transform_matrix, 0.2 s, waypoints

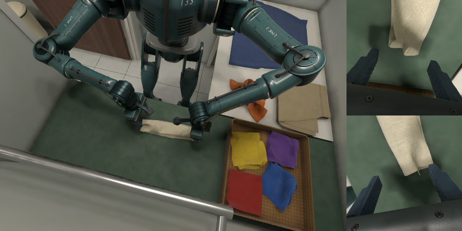R 407 -58 850, 3 21 -98, 99 -13 0, 74. L 433 204 848, 2 20 -98, -99 13 1, 76. Base. Camera 638 89 1530, -36 -2 -93, -17 99 5
right matrix: 0.125 0.992 0.026 0.407 0.970 -0.128 0.206 -0.058 0.208 -0.001 -0.978 0.850; gripper: 0.074
left matrix: -0.128 -0.992 0.017 0.433 -0.971 0.128 0.201 0.204 -0.202 0.009 -0.979 0.848; gripper: 0.076
base: 0.000 0.000 0.000

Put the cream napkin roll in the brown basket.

right matrix: 0.125 0.992 0.028 0.407 0.970 -0.128 0.207 -0.058 0.209 0.001 -0.978 0.849; gripper: 0.077
left matrix: -0.129 -0.992 0.018 0.432 -0.971 0.130 0.202 0.204 -0.202 0.009 -0.979 0.847
